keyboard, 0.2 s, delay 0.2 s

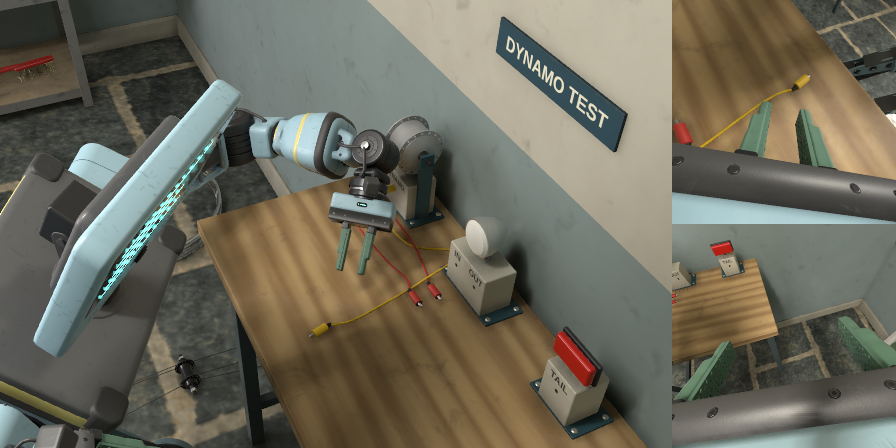R -163 699 367, 81 56 16, 27 -12 -96, 110. L 29 989 973, -21 63 -75, -96 0 27, 28. Base. Camera 1067, 0 67 74, 100 0 0

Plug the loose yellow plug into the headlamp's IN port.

L> a3 f8 s16 e11
